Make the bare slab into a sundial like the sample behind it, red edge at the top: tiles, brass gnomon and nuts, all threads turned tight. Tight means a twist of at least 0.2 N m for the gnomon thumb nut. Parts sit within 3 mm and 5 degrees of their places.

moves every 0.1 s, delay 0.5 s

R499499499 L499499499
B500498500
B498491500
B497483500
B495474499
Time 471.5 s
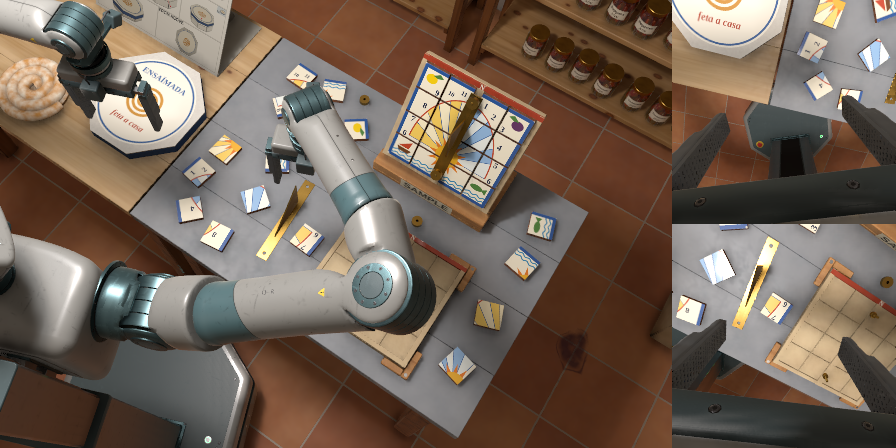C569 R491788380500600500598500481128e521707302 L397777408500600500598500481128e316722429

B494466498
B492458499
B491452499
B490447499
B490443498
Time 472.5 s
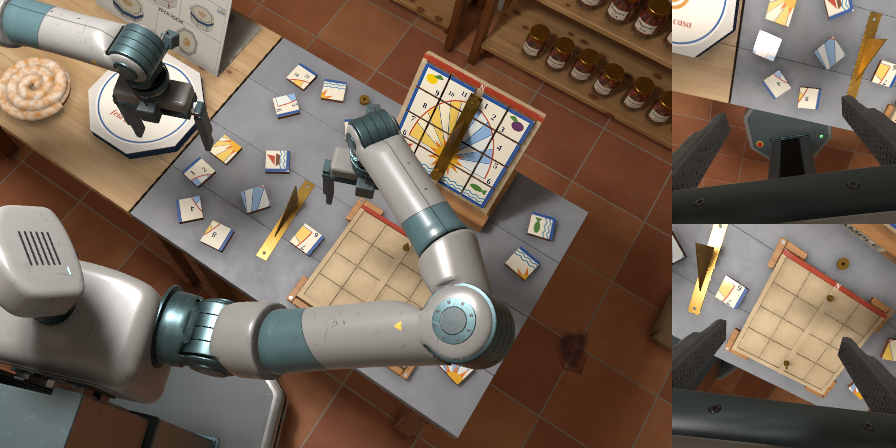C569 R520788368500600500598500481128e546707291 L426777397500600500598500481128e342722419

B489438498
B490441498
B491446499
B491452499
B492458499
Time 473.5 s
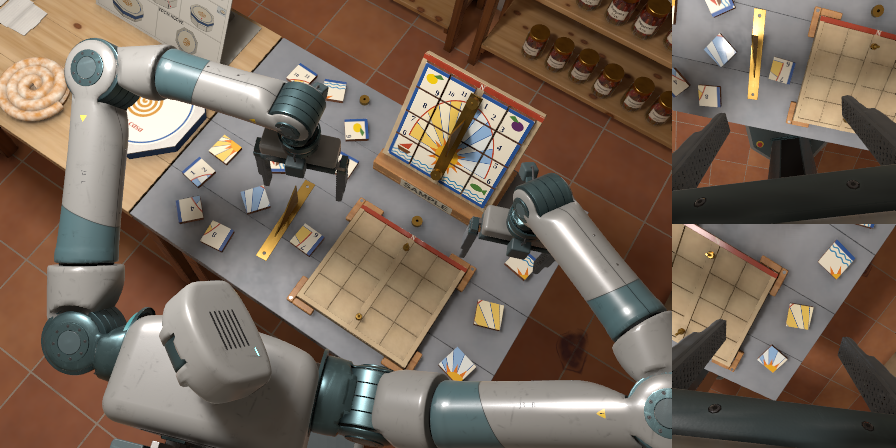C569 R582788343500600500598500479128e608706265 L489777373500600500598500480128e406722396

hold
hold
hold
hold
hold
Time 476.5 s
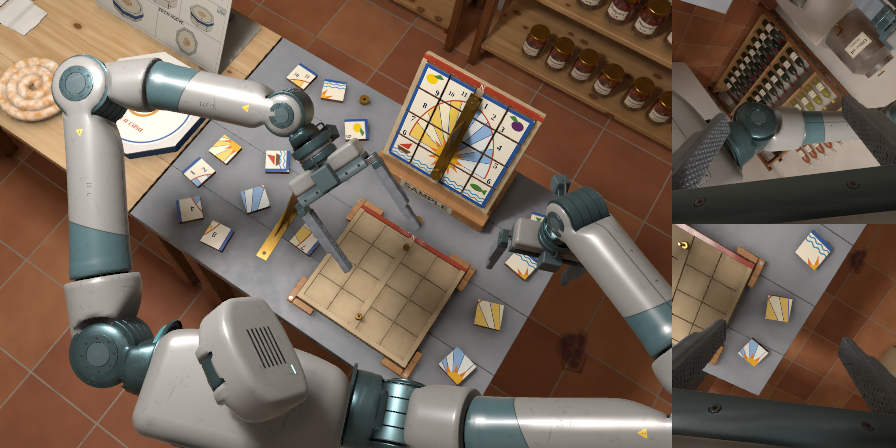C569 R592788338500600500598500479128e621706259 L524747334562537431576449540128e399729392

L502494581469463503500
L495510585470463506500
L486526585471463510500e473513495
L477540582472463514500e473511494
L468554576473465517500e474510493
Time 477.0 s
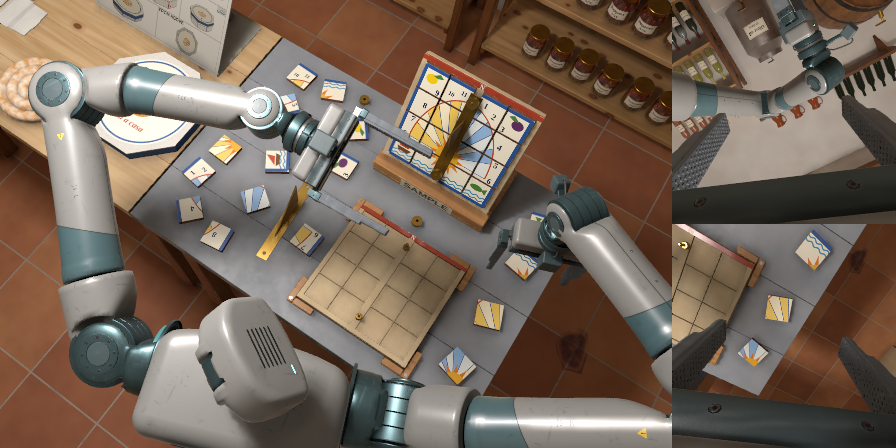C569 R592788338500600500598500479128e621707259 L532727352589501455543470585128e388732391

L459567567474467521500e475510493
L451576556475469523500e476508492
L442582544476471526500e477508492
L435584531477473528500e477505491
L430584517477477529500e479505491
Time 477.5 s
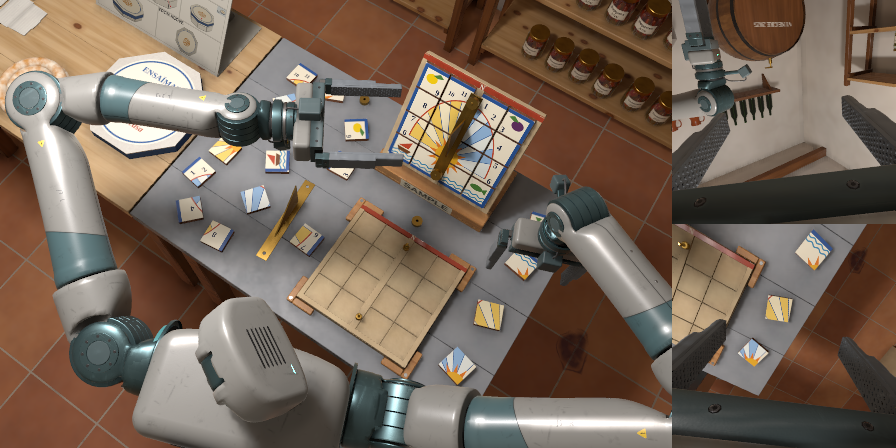C569 R592788338500600500598500479128e621707259 L528734386600503504495512599128e377737389

L426582505478480530500e480505491
L423578494478482530500e481504491
L422572484479485530500e484506492
L422564476480488530500e484504492
L424555470480491529500e486505493
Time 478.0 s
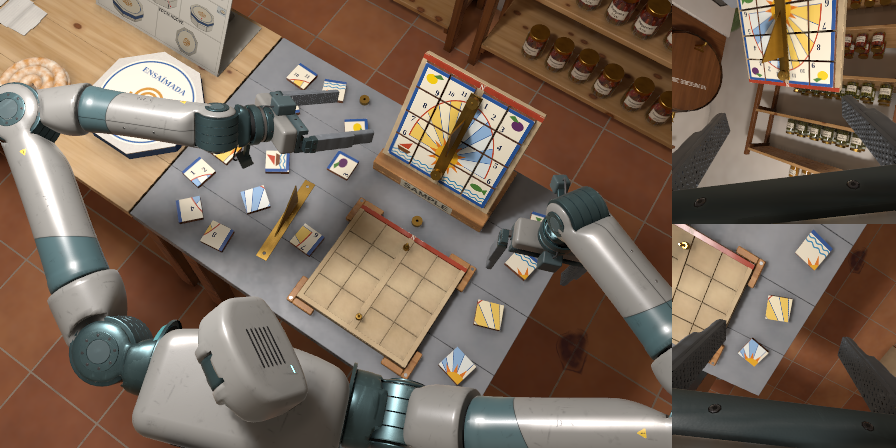C569 R592788338500600500598500479128e621707259 L507765406584541536449534579128e367741386

L426547466481493527500e487503492
L430539464482494526500e488504494
L434531463484496524500e490504494
L440524464485497522500e492503495
L446518467487498519500e493504495
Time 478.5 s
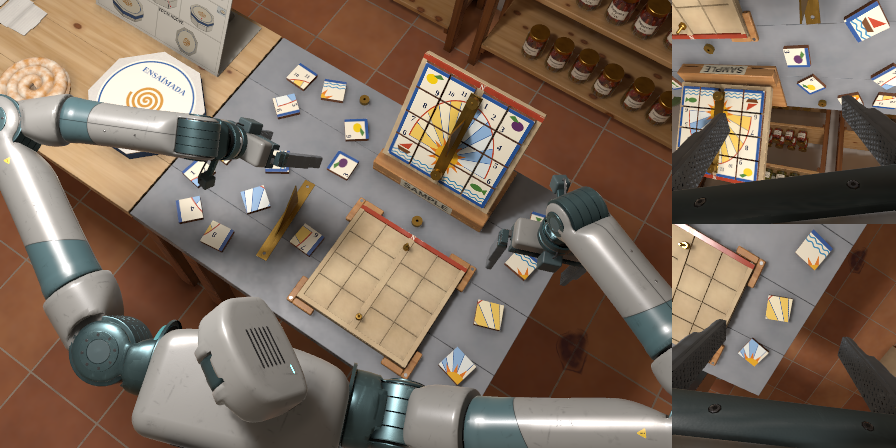C569 R592788338500600500598500479128e621707259 L477795402552579534421528555128e358744382

L453513470488499517500
L460509473490500515500
L466506477491500512500
L473503482493500510500
L480502486495500507500
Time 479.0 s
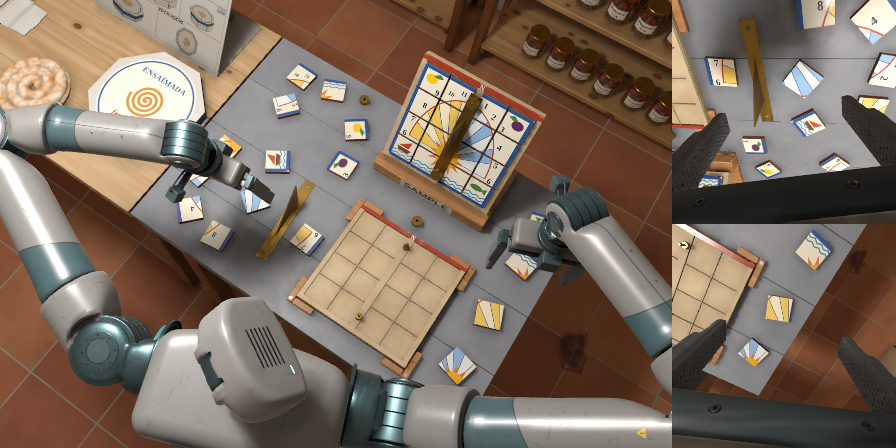C569 R592788338500600500598500479128e621707259 L451810388521597515411512544128e352746379

L488501491497501505500
L493500495
hold
hold
hold
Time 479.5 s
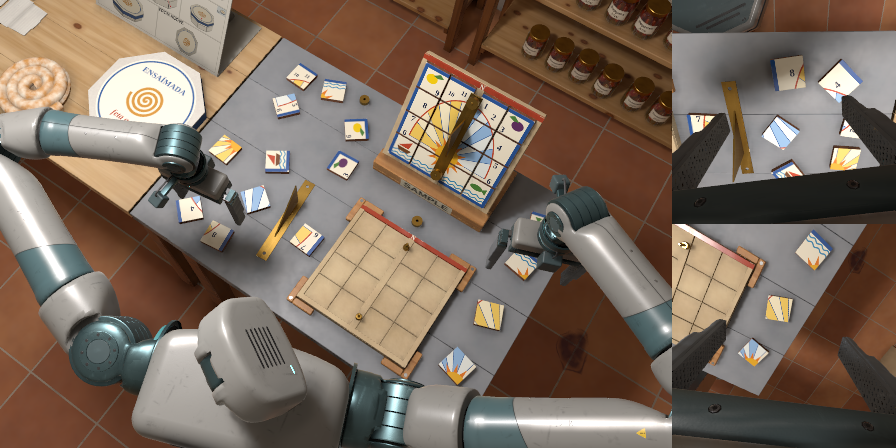C569 R592788338500600500598500479128e621707259 L436813378503600502410502543128e349746376

hold
hold
hold
L499499498
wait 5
R500500500
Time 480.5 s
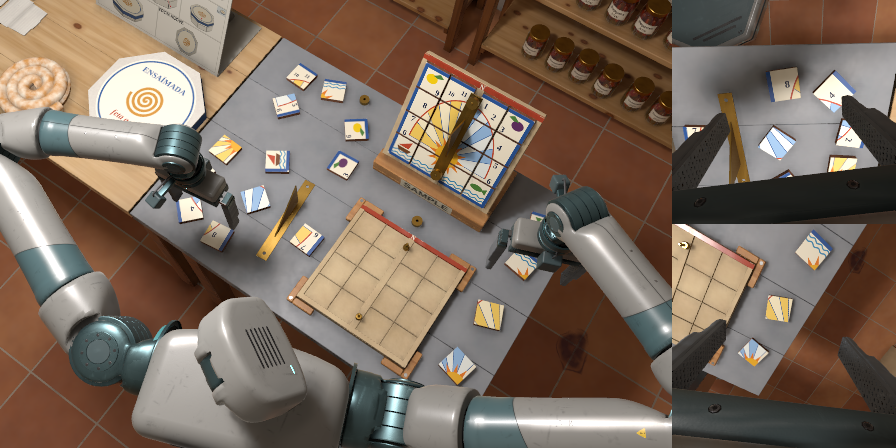C569 R592788338500600500598500479128e621707259 L434814376500600500410500543128e349746376

R502500501502500500500
R504501502503500500500
R506502503504501500500e503505495
R507504505505501500500e503506494
R509505507507501501500e504508492
R511506509508501501500e506512489
R513506511510501500500e507515488
R514507512511501500500e507517487
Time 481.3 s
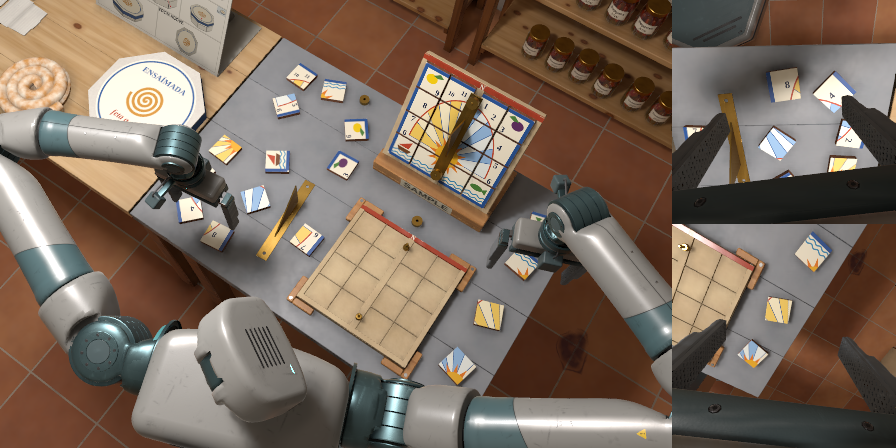C569 R593788339500600501598500479128e621708258 L434813376500600500410500543128e349746376

R515508514512500500500e508520486
R516509516513500501500e509523485
R516510519514500501500e510526485
R515511521516499501500e509528487
R514511523517499500500
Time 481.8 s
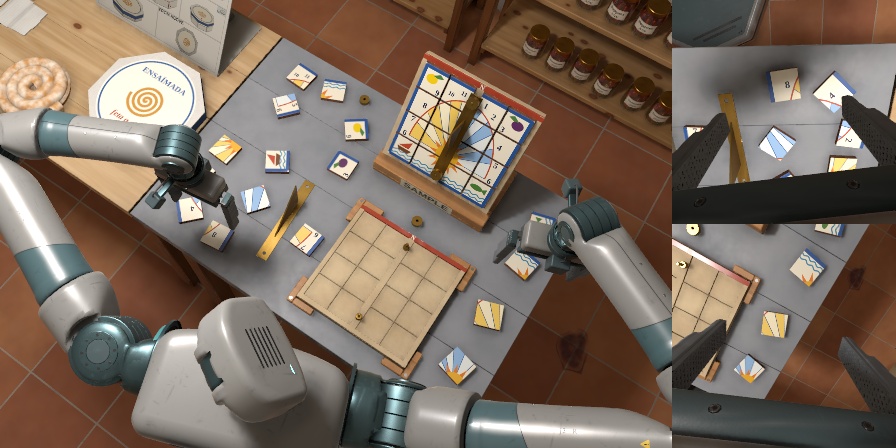C569 R597791342498599510597504478128e623712254 L434813376500600500410500543128e349746376

R513511525517498500500
R510511528518497500500
R508511531519496500500
R504510534520495500500e511541496
R499509536521494500500e511545498
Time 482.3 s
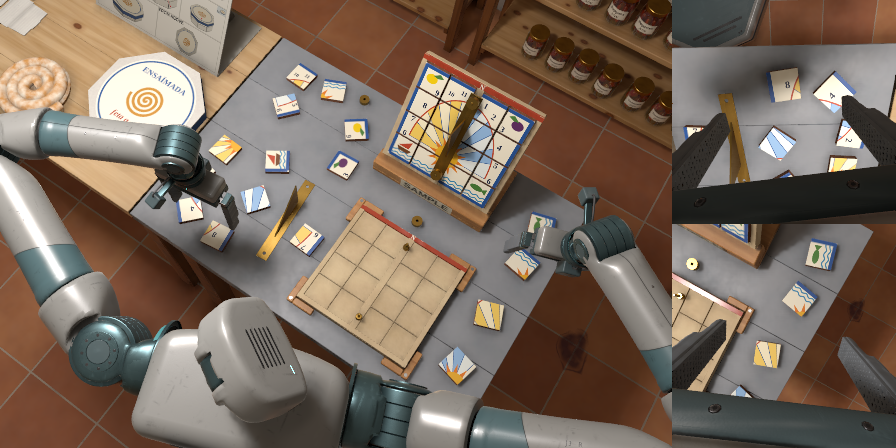C569 R603795349497596528597509479128e627721248 L434813376500600500410500543128e349746376

R493507538521493499500e511547503
R487505541522491499500e510547508
R481502544523490499500e509547514
R474498546524488498500e509547518
R467492548525487497500
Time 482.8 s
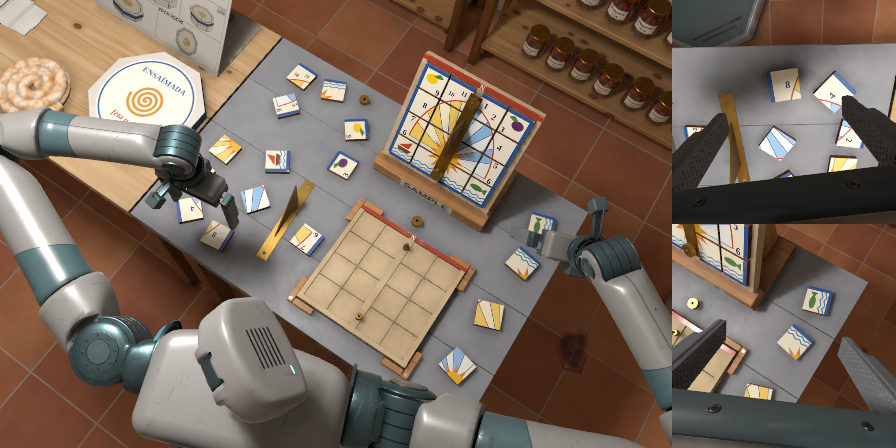C569 R608800361494586551598515487128e631736244 L434813376500600500410500543128e349746376

R459485550527485495500
R453476551530482493500e506542534
R446464551534480490500e504538538
R440450548538478487500e502533542
R435439540542476483500e501527542
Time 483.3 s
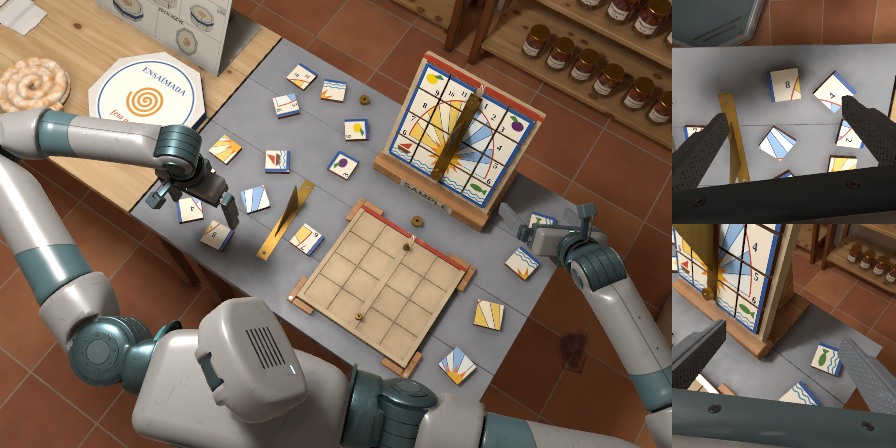C569 R603802378486567573599516504128e635754247 L434813376500600500410500543128e349746376

R433432529544475480500e500520541
R431431516545475477500e499516539
R430433504545475475500
R428440492545475474500
R428449481544475473500e496506537
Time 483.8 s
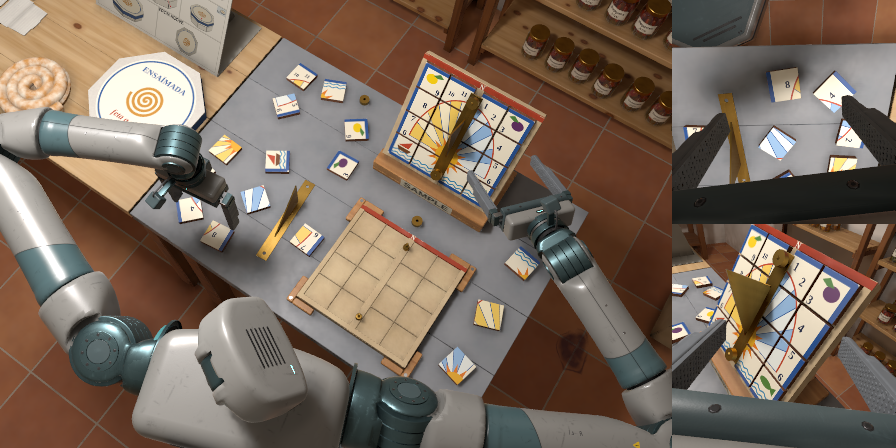C569 R584792398471535589595499532128e637770260 L434813376500600500410500543128e349746376

R427461472543474472500e496505536
R427474464541473471500
R429488458540473470500
R433501455538473469500
R439514453536472469500
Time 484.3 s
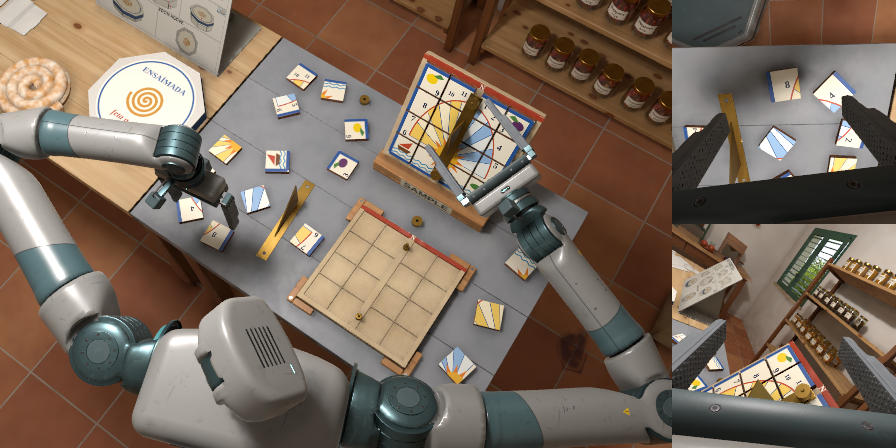C569 R557766405444494582572447545128e636776275 L434813376500600500410500543128e349746376

R447526454534472468500
R456537456533472467500
R466546460531473466500
R476553465529474466500
R486557471526475466500
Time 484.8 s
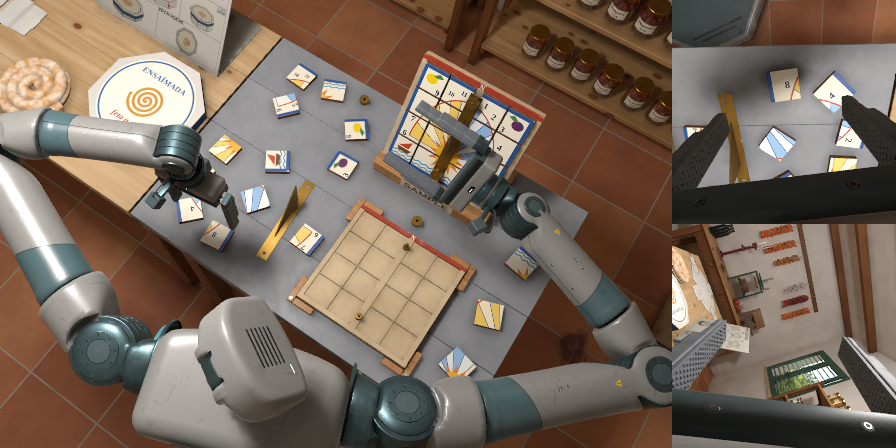C569 R529756391414483548529406520128e634776289 L434813376500600500410500543128e349746376

R496559477524475465500
R505559483522476465500
R514557489520478465500
R521554495519479466500
R527550500517481466500
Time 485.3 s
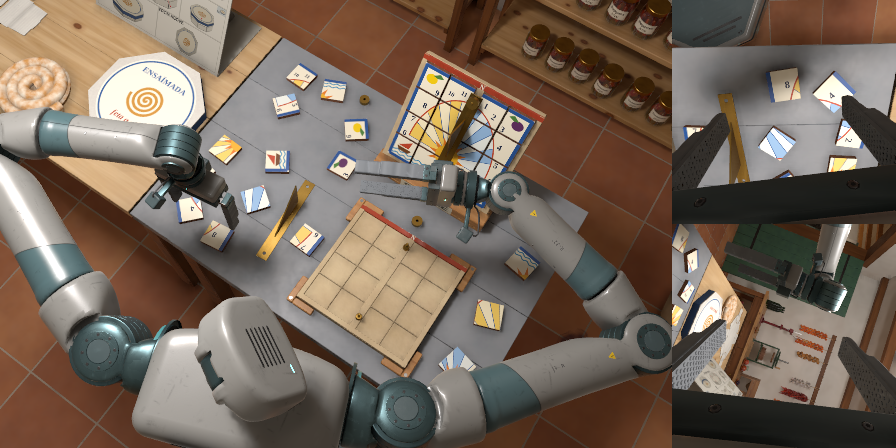C569 R512770374401512511486404477128e631771301 L434813376500600500410500543128e349746376

R531545504515482467500
R535539508513484468500
R537532511512485469500
R539526513511486470500
R539520514510488471500
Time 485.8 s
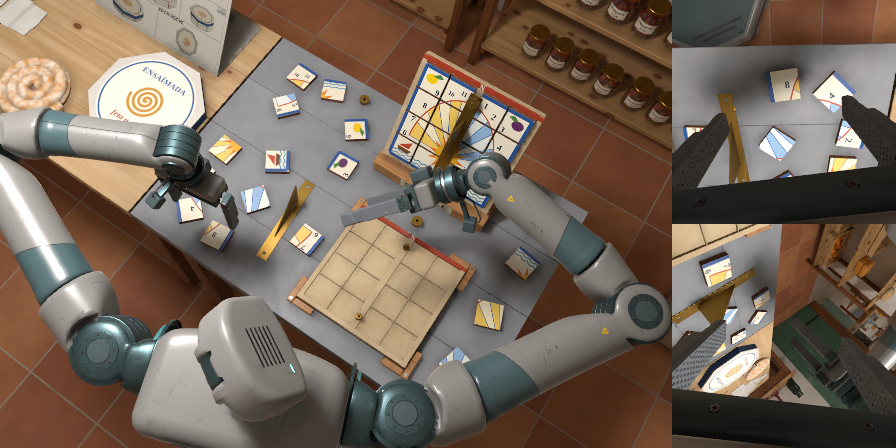C569 R514794368417555491460430440128e627765312 L434814376500600500410500543128e349746376

R538514514508489473500
R536509514508491475500
R533505514507492477500e488480515
R530502513506494480500
R526499512505495483500
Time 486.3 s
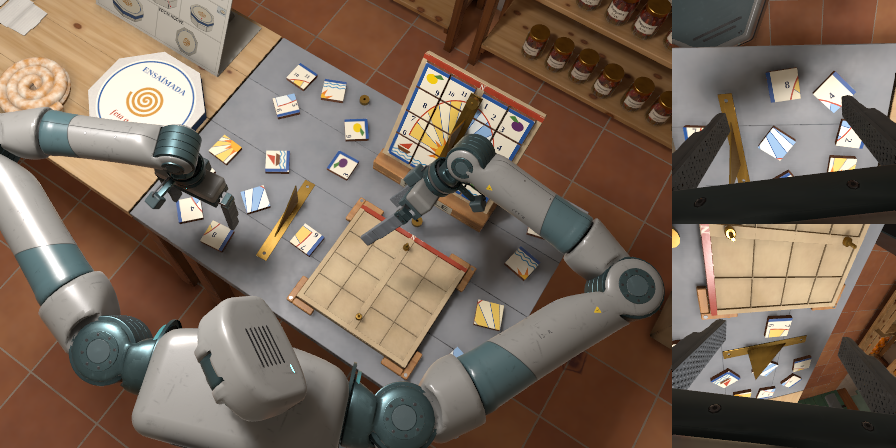C569 R527810371450586490453463419128e623758321 L434814376500600500410500543128e349746376

R523498510504496485500
R518497508503497488500
R514498506502497491500
R509498504502498494500
R505498502501499496500
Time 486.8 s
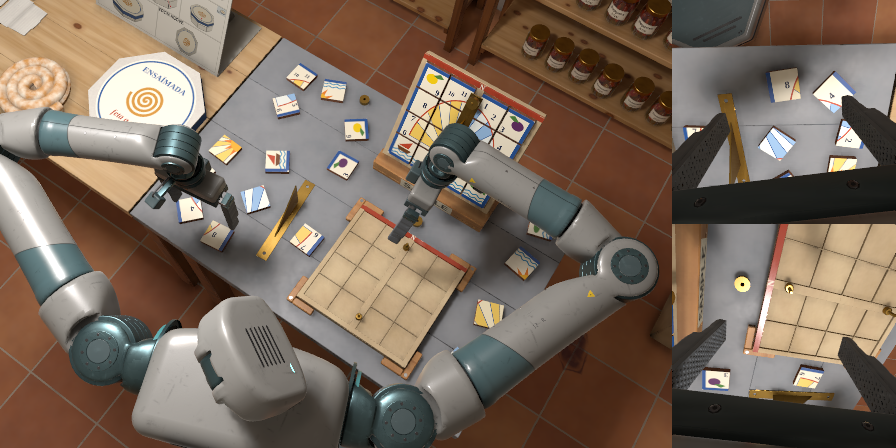C569 R541814378482598496456488411128e618751326 L434814376500600500410500543128e349746376

hold
R501499499
hold
hold
hold
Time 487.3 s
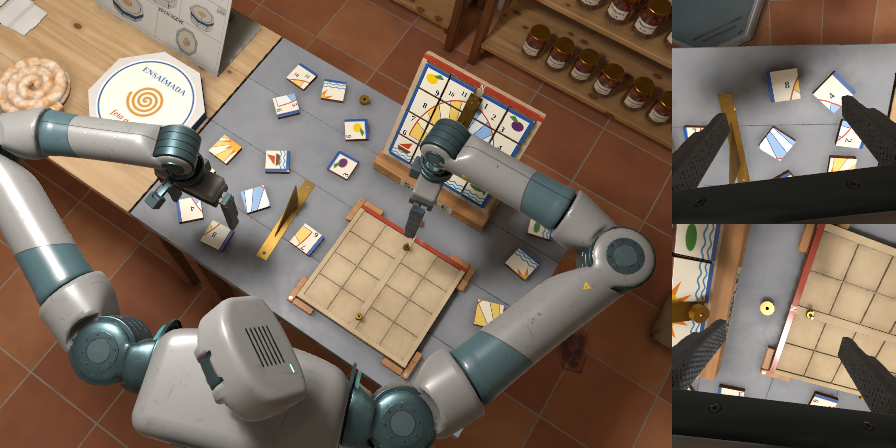C569 R548814381498600499460499409128e616747329 L434814376500600500410500543128e349746376

hold
R500498498
hold
R499498498
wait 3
R495494504500500500460 L500504499500500500460
R488490511500501500460 L500512499500500500460
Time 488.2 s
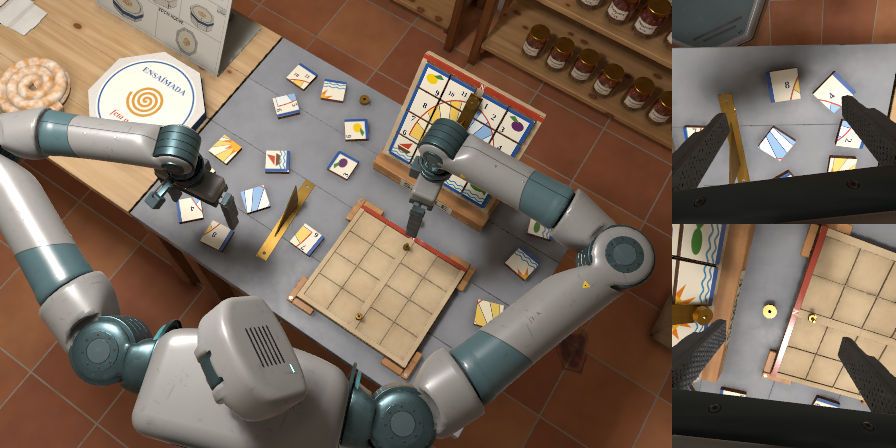C569 R549814381500600500460500408128e616747329 L434814376500600500410500543128e349746376

R476490523500502500460 L500530499500500500460
R466496534500502500480 L499549499500500500480
R458504542500503500500e460498545 L499565500
R453512547500503500500 L499571499
R451521548501504500500 L500563498
R451528549501504500500 L500548498
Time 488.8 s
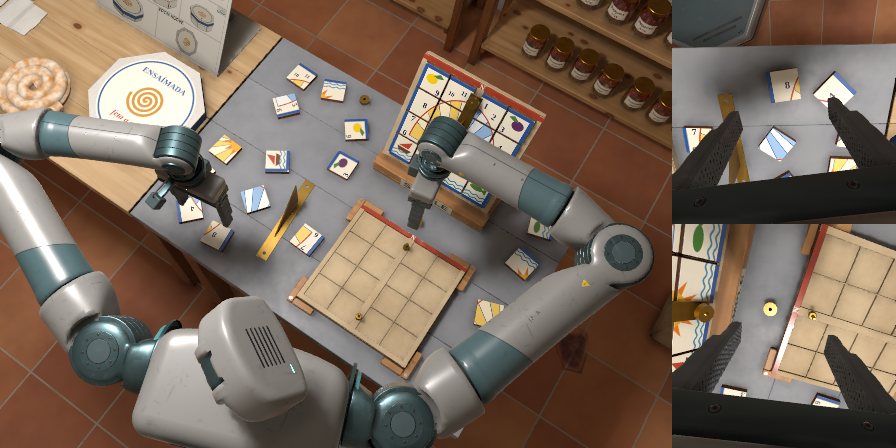C569 R548812383500600500460500409088e615746331 L434815376500600500410500543088e349747376

R452535549501504500500 L500529498
R452541548501503500500
R454547546502503500500
R457551543502503500500
R466555535
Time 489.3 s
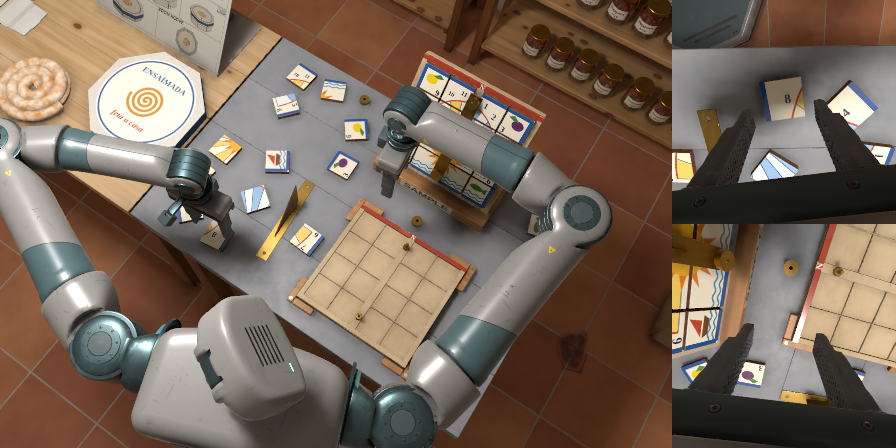C569 R532814399500600499456499410068e599746347 L433838376499600500410500543068e350761379

R476555525502502500500
R487541514
R494523506
hold
hold
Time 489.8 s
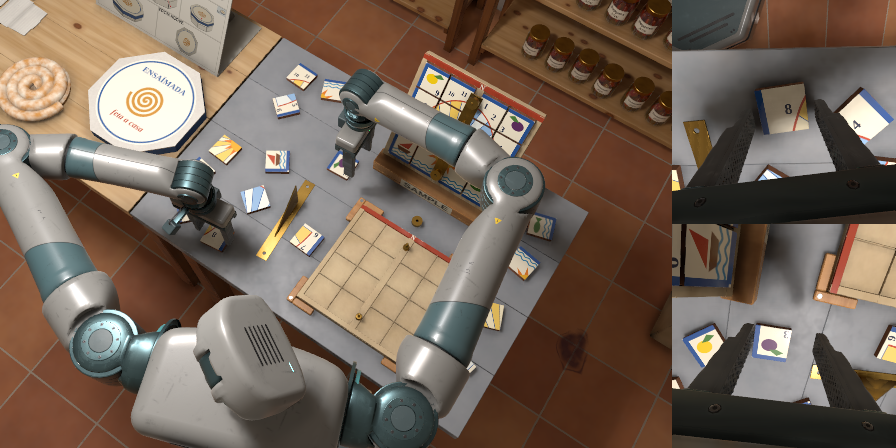C569 R512831418500600499452499413068e577756363 L433846376500600500410500543068e350766379

L501499499
hold
hold
hold
R502499499
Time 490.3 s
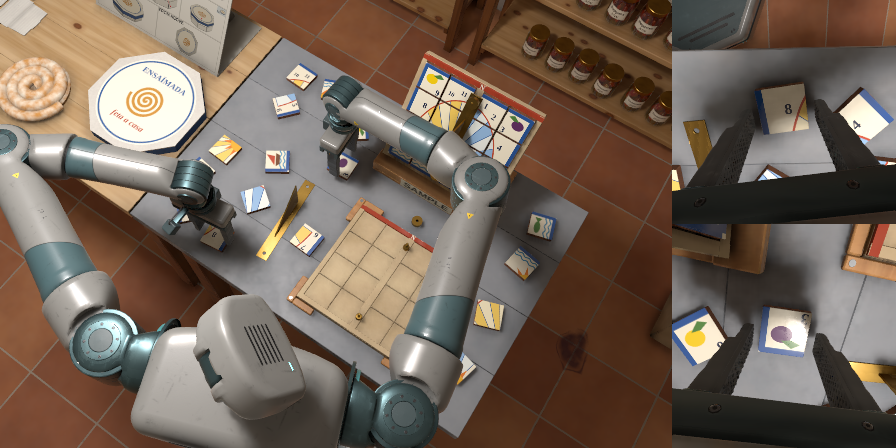C569 R506845424501600500450500413068e568765367 L433846376500600500410500543068e350765379

L502499499
hold
hold
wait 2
R501505498500500501500
R501511498
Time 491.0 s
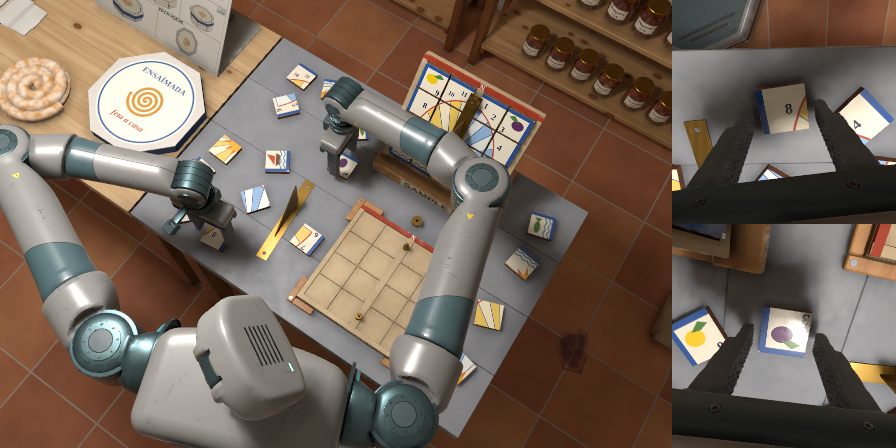C569 R506846424500600500450500413068e568765367 L434846376500600500410500543068e350766379

R501514498
R501512498
R501508498
R501504498500500500482
hold
hold
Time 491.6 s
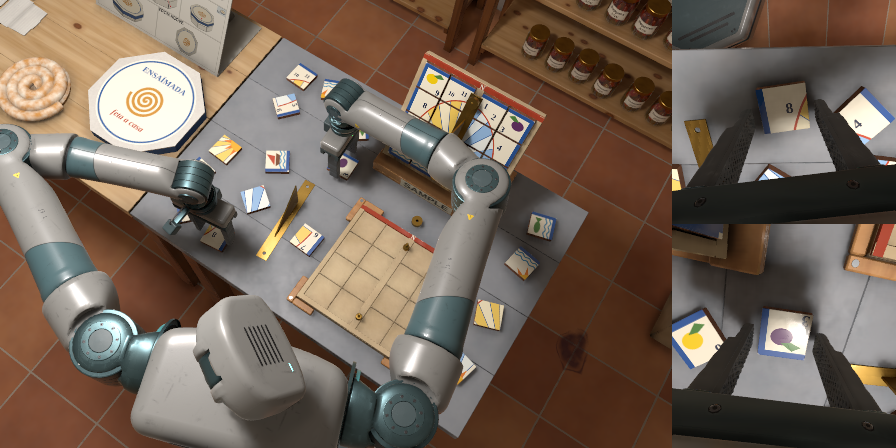C569 R506848424500600500450500413068e568766367 L434846376500600500410500543068e350766379

hold
R501498499
R501491499
R501482498500501500490
R505468490500505500500
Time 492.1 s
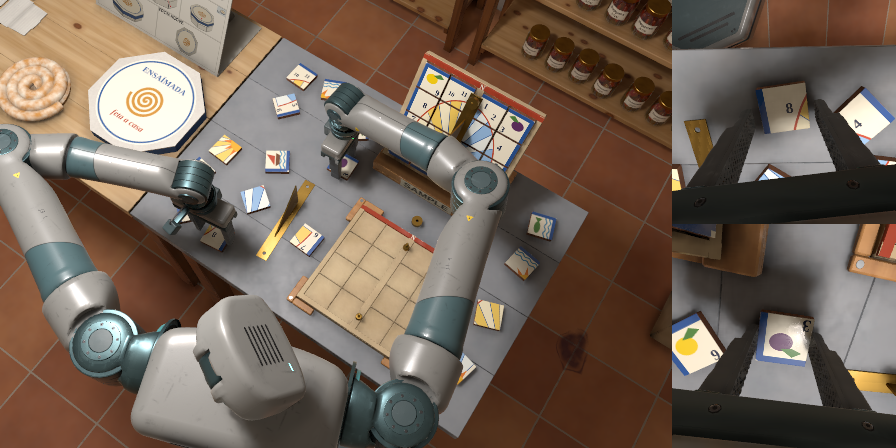C569 R506851424500600500450500413057e568768367 L434846376500600500410500543068e350766379

R510457479500511500500e520471491 L501498498
R520454461500521500500
R528459445500531500500
R537471432499538500500
R543482426499542500500
R547491425498544500500
R550496426498546500500
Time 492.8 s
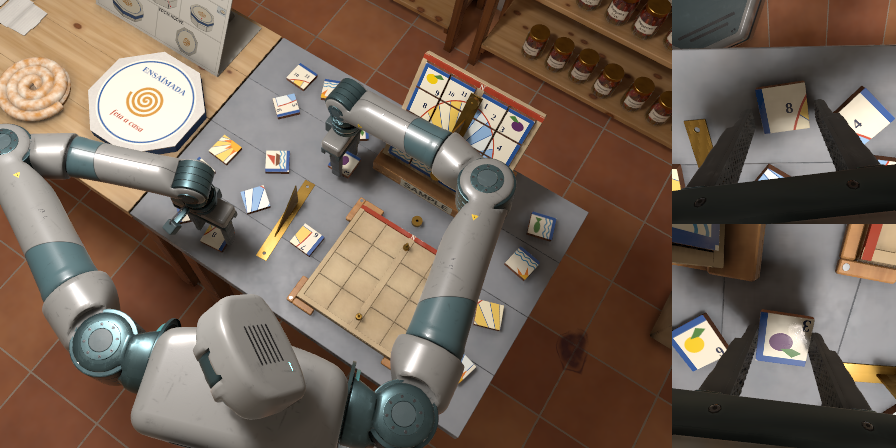C569 R507843422500600500446500416057e571763366 L434846376500600500410500543068e350766379

R553499428498546500500
R557500431499546500500e557498440
R560500433499546500500e555499434
R562502436499546500500e554502427
R562507440499544500500e547508426
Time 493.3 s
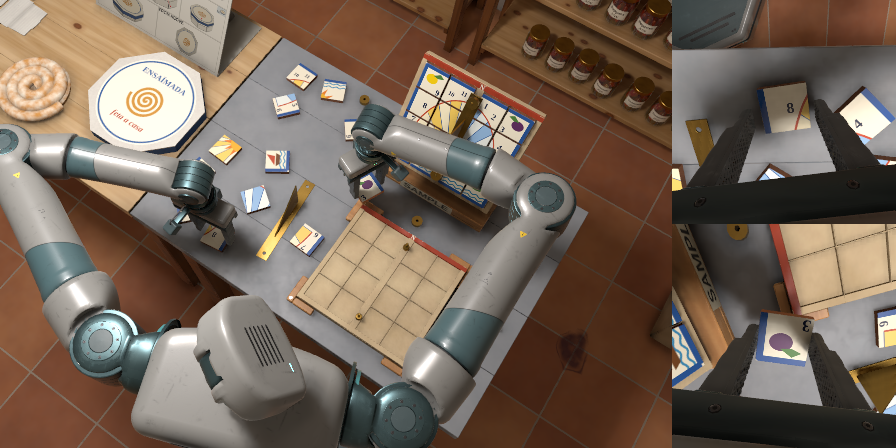C569 R522832398500600501413501451057e594754353 L434845376500600500410500543068e350765379

R559515446499540500500e541513427
R548524458499532500500
R535529469499524500500
R521524482
hold
